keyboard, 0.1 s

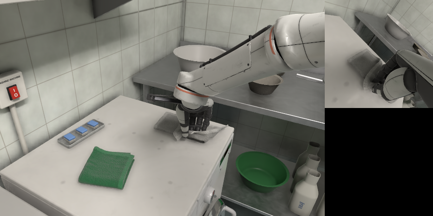R 94 506 736, 2 99 11, 20 -11 97, 0, tips 21 56 177, 30 77 179, 5 71 178, -18 70 173, -40 73 155. Camera 546, 1 49 87, 100 -2 0

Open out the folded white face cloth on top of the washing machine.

> d1 r3 s1 q1
